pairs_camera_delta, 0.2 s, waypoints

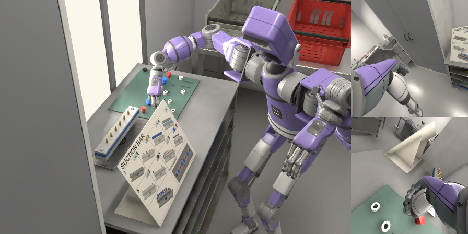R -88 -61 1988, 0 78 62, -21 61 -77, 17, tips 15 31 124, 24 63 125, 6 63 125, -10 40 60. L 354 123 1155, 0 79 62, 79 -38 48, 96, tips 15 12 123, 21 -106 124, 4 -106 125, -13 -107 122. Base. Camera 2033, 0 -79 -62

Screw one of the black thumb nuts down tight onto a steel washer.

R: position x=-13 y=-21 z=-33 rotation rx=+0.0 ry=+6.7 rz=+5.3 grip=-15 thumb thumb_x=+1 thumb_y=+15 thumb_z=-5 index index_x=-1 index_y=-8 index_z=-3 middle middle_x=+0 middle_y=-8 middle_z=-3 ring ring_x=+0 ring_y=+1 ring_z=-2 | L: position x=+0 y=+0 z=+0 rotation rx=+0.1 ry=+0.0 rz=-0.1 | base forward=+0 left=+0 turn_left=+0.0
